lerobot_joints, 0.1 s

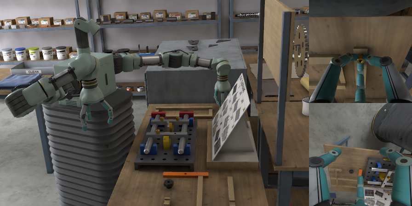R joints 118 73 -87 125 -119 140 94, 331 -358 270, 0 0 -100, 4 100 0, 103, tips 0 -60 147, 52 30 146, -51 29 147. L joints 84 53 -94 43 -116 98 10, 549 568 31, 0 0 -100, 65 76 -1, 12, tips 0 14 146, 12 -7 146, -13 -7 146. Torso joints 274. Base. Camera 1242 -1465 867, -46 81 -35, 88 47 -7
{"right_j1.pos": 118.3, "right_j2.pos": 73.0, "right_j3.pos": -87.4, "right_j4.pos": 124.6, "right_j5.pos": -119.5, "right_j6.pos": 140.0, "right_j7.pos": 94.4, "right_grip.pos": 72, "right_thumb_x.pos": 0.0, "right_thumb_y.pos": -59.7, "right_thumb_z.pos": 146.7, "right_index_x.pos": 51.7, "right_index_y.pos": 29.5, "right_index_z.pos": 146.4, "right_middle_x.pos": -51.3, "right_middle_y.pos": 29.4, "right_middle_z.pos": 146.5, "left_j1.pos": 83.5, "left_j2.pos": 53.2, "left_j3.pos": -93.5, "left_j4.pos": 43.4, "left_j5.pos": -115.9, "left_j6.pos": 97.6, "left_j7.pos": 10.1, "left_grip.pos": 9, "left_thumb_x.pos": 0.0, "left_thumb_y.pos": 14.4, "left_thumb_z.pos": 146.1, "left_index_x.pos": 11.5, "left_index_y.pos": -7.1, "left_index_z.pos": 146.4, "left_middle_x.pos": -12.8, "left_middle_y.pos": -7.1, "left_middle_z.pos": 146.0, "t1.pos": 274.3, "forward.pos": 0.0, "left.pos": 0.0, "turn_left.pos": 0.0}

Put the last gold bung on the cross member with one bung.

{"right_j1.pos": 118.3, "right_j2.pos": 73.1, "right_j3.pos": -87.4, "right_j4.pos": 124.6, "right_j5.pos": -119.5, "right_j6.pos": 140.0, "right_j7.pos": 94.4, "right_grip.pos": 73, "right_thumb_x.pos": 0.0, "right_thumb_y.pos": -60.0, "right_thumb_z.pos": 146.7, "right_index_x.pos": 51.8, "right_index_y.pos": 29.6, "right_index_z.pos": 146.3, "right_middle_x.pos": -51.6, "right_middle_y.pos": 29.6, "right_middle_z.pos": 146.5, "left_j1.pos": 85.3, "left_j2.pos": 54.0, "left_j3.pos": -94.0, "left_j4.pos": 45.3, "left_j5.pos": -116.7, "left_j6.pos": 99.1, "left_j7.pos": 10.5, "left_grip.pos": 0, "left_thumb_x.pos": 0.0, "left_thumb_y.pos": 6.7, "left_thumb_z.pos": 142.4, "left_index_x.pos": 1.5, "left_index_y.pos": -1.1, "left_index_z.pos": 140.4, "left_middle_x.pos": -3.6, "left_middle_y.pos": -2.1, "left_middle_z.pos": 141.3, "t1.pos": 274.3, "forward.pos": 0.0, "left.pos": 0.1, "turn_left.pos": 0.0}
